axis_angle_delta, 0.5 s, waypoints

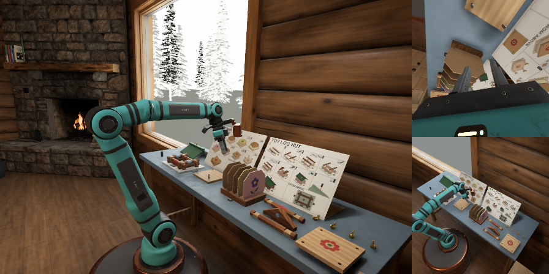R 429 -71 199, 19 -25 -95, 81 59 1, 44. Base. Camera -448 -938 540, 63 74 -21, 76 -64 3

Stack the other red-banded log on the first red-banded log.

position: 0.4 -22.0 0.9; rotation: -0.02 0.01 -1.00 27.0
